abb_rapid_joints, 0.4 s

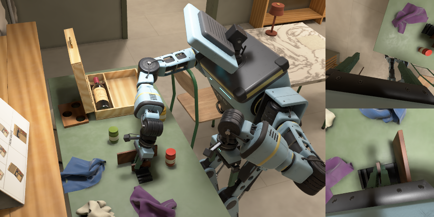R joints 118 3 -106 79 73 -72 87, 572 35 37, 33 -2 -94, -10 -99 -1, 8. L joints 127 72 -68 115 106 -116 47, 400 381 284, 0 0 -100, 0 -100 0, 110. Torso joints 390. Base. Camera 958 1020 1192, -35 -70 -62, -90 43 3
T_ROB_R: MoveAbsJ [118.1,2.9,-105.5,79.0,73.1,-72.3,87.2], vmax, fine, tool0;
T_ROB_R: g_MoveTo 7.9;
T_ROB_L: MoveAbsJ [126.8,72.3,-68.2,114.8,106.2,-115.5,46.7], vmax, fine, tool0;
T_ROB_L: g_MoveTo 110.0;
Set_torso [389.8];
Set_base [0.0,0.0,0.0];

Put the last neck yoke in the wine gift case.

T_ROB_R: MoveAbsJ [118.9,3.2,-104.7,79.6,73.7,-73.2,87.0], vmax, fine, tool0;
T_ROB_R: g_MoveTo 0.0;
